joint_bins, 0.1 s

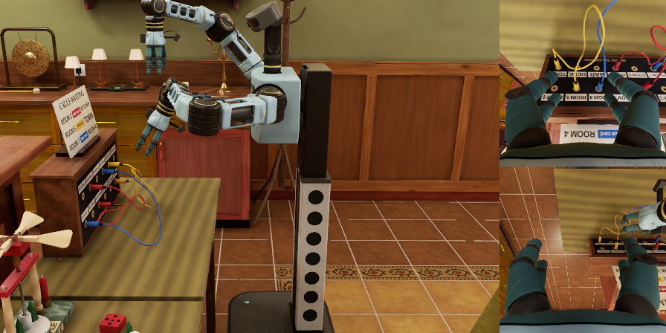R joints 144 7 -122 60 146 -102 -47, 471 -54 478, 0 0 -100, 0 100 0, 112, tips 19 -66 131, 19 66 131, -19 66 131, -19 -66 131. L joints 93 51 -86 124 67 -85 -17, 489 149 245, 49 -1 -87, 1 100 0, 69, tips 19 43 131, 19 -42 131, -19 -42 131, -19 42 131. Torso joints 713. Base. Camera 165 1859 749, -2 -95 -32, -100 2 1

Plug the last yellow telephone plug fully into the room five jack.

128 128 128 128 128 128 128 255 128 128 128 128 128 128 128 128 128 128 128 128 129 129 129 130 131 126 128 160 128 128 128 128 128 128 128 128 128 128 128 128 128 128 128 128
